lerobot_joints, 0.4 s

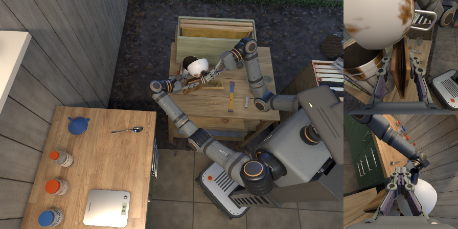R joints 32 -2 110 70 -102 90, 507 2 344, 12 93 -35, 66 20 73, 0. L joints 50 1 54 78 -111 -91, 578 15 245, -29 -91 -29, -92 34 -17, 30. Torso joints 817. Camera 207 504 1207, 29 -26 -92, -66 -75 0
{"right_j1.pos": 31.8, "right_j2.pos": -1.5, "right_j3.pos": 109.9, "right_j4.pos": 70.1, "right_j5.pos": -102.3, "right_j6.pos": 89.5, "right_grip.pos": 0, "left_j1.pos": 50.4, "left_j2.pos": 0.6, "left_j3.pos": 53.9, "left_j4.pos": 77.5, "left_j5.pos": -110.7, "left_j6.pos": -91.4, "left_grip.pos": 28, "t1.pos": 817.2}

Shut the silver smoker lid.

{"right_j1.pos": 46.2, "right_j2.pos": 2.6, "right_j3.pos": 92.6, "right_j4.pos": 74.2, "right_j5.pos": -100.0, "right_j6.pos": 86.7, "right_grip.pos": 0, "left_j1.pos": 50.0, "left_j2.pos": 0.8, "left_j3.pos": 54.8, "left_j4.pos": 78.3, "left_j5.pos": -110.6, "left_j6.pos": -91.6, "left_grip.pos": 20, "t1.pos": 817.5}
